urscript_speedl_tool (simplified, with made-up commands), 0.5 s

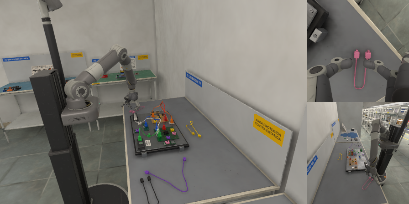R -237 700 1655, -5 100 4, -76 -6 64, 25, tips 0 -25 158, 30 122 159, 0 23 160, -30 123 159. Base. Camera 739, -2 36 93, 100 6 0

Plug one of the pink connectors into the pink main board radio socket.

speedl(in_tool([0.001, -0.007, 0.047, 0.00, 0.00, 0.02]), a=5)
rq_move(214)
set_thumb([0.000, 0.000, 0.000])
set_index([0.000, 0.000, 0.000])
set_middle([0.000, 0.000, 0.000])
set_ring([0.000, 0.000, 0.000])
set_base([0.000, 0.000, 0.000])
